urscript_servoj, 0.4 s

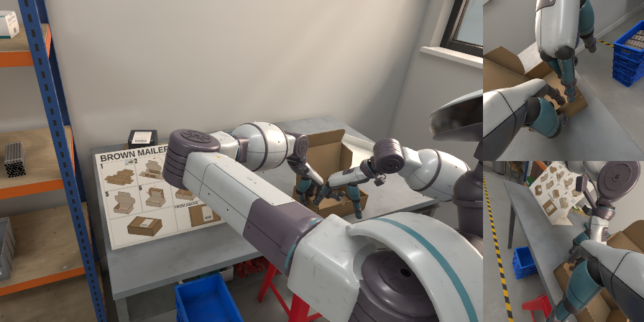R joints 72 55 -46 130 59 -76 23, 588 -147 95, -4 -3 -100, 77 63 -6, 86, tips 22 -14 152, 21 132 152, 8 54 93. L joints 121 24 -106 93 102 -52 -24, 693 -77 55, -1 21 -98, -3 98 21, 0, tips 26 -65 145, 35 -101 156, 4 -53 80. Torso joints 420. Base. Camera -126 542 800, 79 -35 -51, -38 -92 6
servoj([1.2482, 0.9588, -0.8095, 2.2669, 1.0282, -1.3269, 0.3940]) # right
rq_move(70) # right
set_thumb([0.022, -0.014, 0.152]) # right
set_index([0.021, 0.132, 0.152]) # right
set_middle([0.008, 0.054, 0.093]) # right
servoj([2.1071, 0.4189, -1.8455, 1.6244, 1.7738, -0.9090, -0.4204]) # left
rq_move(255) # left
set_thumb([0.026, -0.065, 0.145]) # left
set_index([0.035, -0.101, 0.156]) # left
set_middle([0.004, -0.053, 0.080]) # left
set_torso([0.420])
set_base([0.000, 0.000, 0.0000])

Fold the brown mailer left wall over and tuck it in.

servoj([1.2559, 0.9400, -0.8341, 2.2369, 1.0302, -1.3647, 0.3903]) # right
rq_move(71) # right
set_thumb([0.022, -0.013, 0.152]) # right
set_index([0.022, 0.129, 0.152]) # right
servoj([2.1056, 0.4161, -1.8409, 1.6157, 1.7849, -0.9160, -0.4304]) # left
set_thumb([0.029, -0.087, 0.129]) # left
set_index([0.034, -0.087, 0.155]) # left
set_middle([0.004, -0.053, 0.079]) # left
set_base([0.000, 0.000, 0.0004])
